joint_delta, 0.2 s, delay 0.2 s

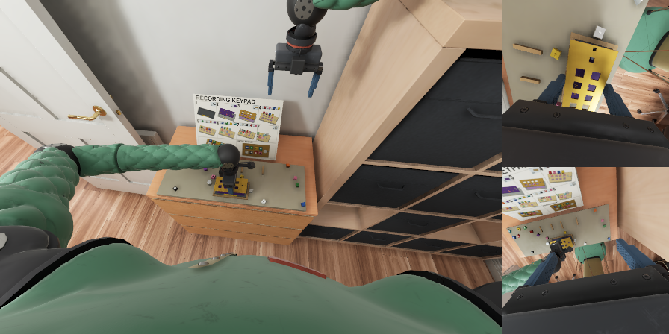R joints 127 30 -125 120 113 -64 74, 637 -60 461, 0 0 -100, 0 -100 0, 110. L joints 50 46 -86 124 52 -85 -11, 509 128 70, 0 0 -100, -100 0 0, 72. Torso joints 838. Camera 133 9 804, 54 5 -84, 10 -100 0

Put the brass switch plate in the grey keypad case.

L496502496495495509486490
